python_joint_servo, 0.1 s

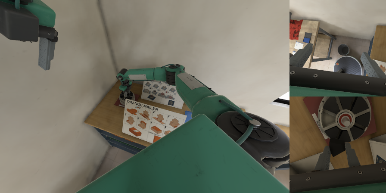R joints 74 26 -94 64 -99 75 10, 713 -200 152, -1 -1 -100, 49 -87 0, 33. L joints 151 15 -106 106 134 -115 -66, 379 99 699, 10 59 -80, 64 -66 -40, 110. Torso joints 886. Base. Head -30 49. Camera 124 -40 794, 57 -33 -75, -50 -87 0
right.servo_j([1.298, 0.459, -1.636, 1.125, -1.720, 1.309, 0.183])
right.gripper.move(0.033)
left.servo_j([2.640, 0.265, -1.842, 1.856, 2.333, -2.009, -1.154])
left.gripper.move(0.110)
torso.move(0.886)
base.move(0.000, 0.000, 0.000)
head.move(-0.520, 0.851)

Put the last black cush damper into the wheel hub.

right.servo_j([1.283, 0.325, -1.621, 0.926, -1.715, 1.292, 0.257])
right.gripper.move(0.028)
left.servo_j([2.641, 0.264, -1.841, 1.855, 2.335, -2.009, -1.153])
head.move(-0.518, 0.851)
